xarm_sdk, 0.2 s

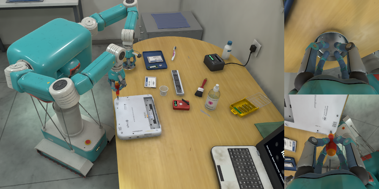R 441 -24 876, -3 1 -100, -100 -8 3, 17, tips 0 -15 121, 14 0 122, 0 15 122, -16 0 122. L 332 292 775, 0 0 -100, 58 -82 0, 22, tips 0 18 123, 18 0 123, 0 -18 123, -18 0 123. Base. Camera 921 -764 1674, -30 65 -69, 90 44 3
right.set_servo_cartesian([440.8, -24.1, 875.6, 178.5, 0.6, -85.5])
right.set_gripper_position(111)
right.move_thumb(0.0, -15.4, 121.4)
right.move_index(13.9, 0.0, 122.0)
right.move_middle(0.0, 14.5, 122.0)
right.move_ring(-16.2, 0.0, 121.9)
left.set_servo_cartesian([332.2, 292.3, 775.1, -179.9, 0.1, 35.1])
left.set_gripper_position(147)
left.move_thumb(0.0, 17.6, 123.4)
left.move_index(17.7, 0.0, 123.0)
left.move_middle(0.0, -17.6, 123.1)
left.move_ring(-17.6, 0.0, 122.9)
base.move(0.0, 0.0, 0.0)

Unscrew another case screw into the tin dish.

right.set_servo_cartesian([442.0, -24.9, 872.2, 178.7, 0.8, -55.6])
right.set_gripper_position(13)
right.move_thumb(0.0, 14.2, 97.7)
right.move_index(-25.0, 7.0, 86.1)
right.move_middle(5.0, -24.5, 86.0)
right.move_ring(22.8, 8.0, 87.0)
left.set_servo_cartesian([332.5, 292.4, 775.1, -179.9, 0.1, 35.1])
left.set_gripper_position(148)
left.move_thumb(0.0, 18.1, 123.3)
left.move_index(17.9, 0.0, 123.0)
left.move_middle(0.0, -17.7, 123.0)
left.move_ring(-17.7, 0.0, 122.9)
